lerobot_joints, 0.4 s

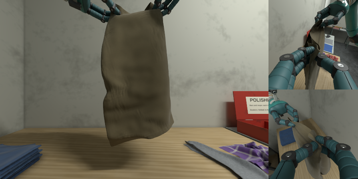R joints 105 51 -29 67 104 -85 76, 550 -78 1409, 36 77 -52, 91 -42 0, 0, tips 0 2 143, 12 12 148, -12 18 144. L joints 95 65 -44 86 -49 52 -113, 531 64 1374, 30 -92 -24, -94 -32 7, 0, tips 0 6 146, 12 -5 146, -12 -5 148. Torso joints 482. Base. Head 0 0. Camera 198 0 1110, 100 0 0, 0 -100 0
{"right_j1.pos": 105.2, "right_j2.pos": 50.8, "right_j3.pos": -29.4, "right_j4.pos": 67.1, "right_j5.pos": 104.0, "right_j6.pos": -84.9, "right_j7.pos": 75.9, "right_grip.pos": 0, "right_thumb_x.pos": 0.0, "right_thumb_y.pos": 2.3, "right_thumb_z.pos": 142.9, "right_index_x.pos": 11.5, "right_index_y.pos": 12.5, "right_index_z.pos": 148.0, "right_middle_x.pos": -11.5, "right_middle_y.pos": 18.1, "right_middle_z.pos": 144.2, "left_j1.pos": 94.9, "left_j2.pos": 65.5, "left_j3.pos": -43.5, "left_j4.pos": 85.9, "left_j5.pos": -48.6, "left_j6.pos": 52.5, "left_j7.pos": -113.1, "left_grip.pos": 0, "left_thumb_x.pos": 0.0, "left_thumb_y.pos": 5.7, "left_thumb_z.pos": 145.9, "left_index_x.pos": 11.5, "left_index_y.pos": -4.7, "left_index_z.pos": 146.5, "left_middle_x.pos": -11.5, "left_middle_y.pos": -5.5, "left_middle_z.pos": 147.9, "t1.pos": 481.9, "forward.pos": 0.0, "left.pos": 0.0, "turn_left.pos": 0.0, "pan.pos": -0.1, "tilt.pos": 0.0}

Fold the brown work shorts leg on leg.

{"right_j1.pos": 105.3, "right_j2.pos": 50.8, "right_j3.pos": -29.5, "right_j4.pos": 67.0, "right_j5.pos": 104.0, "right_j6.pos": -85.0, "right_j7.pos": 75.9, "right_grip.pos": 0, "right_thumb_x.pos": 0.0, "right_thumb_y.pos": 27.5, "right_thumb_z.pos": 124.0, "right_index_x.pos": 11.5, "right_index_y.pos": -17.2, "right_index_z.pos": 131.9, "right_middle_x.pos": -11.5, "right_middle_y.pos": 3.0, "right_middle_z.pos": 137.8, "left_j1.pos": 104.5, "left_j2.pos": 65.2, "left_j3.pos": -46.2, "left_j4.pos": 80.4, "left_j5.pos": -54.6, "left_j6.pos": 61.2, "left_j7.pos": -114.5, "left_grip.pos": 0, "left_thumb_x.pos": 0.0, "left_thumb_y.pos": -26.5, "left_thumb_z.pos": 123.3, "left_index_x.pos": 11.5, "left_index_y.pos": 19.4, "left_index_z.pos": 132.2, "left_middle_x.pos": -11.5, "left_middle_y.pos": 22.8, "left_middle_z.pos": 131.2, "t1.pos": 482.0, "forward.pos": 0.0, "left.pos": -0.3, "turn_left.pos": 0.0, "pan.pos": -0.1, "tilt.pos": 0.0}
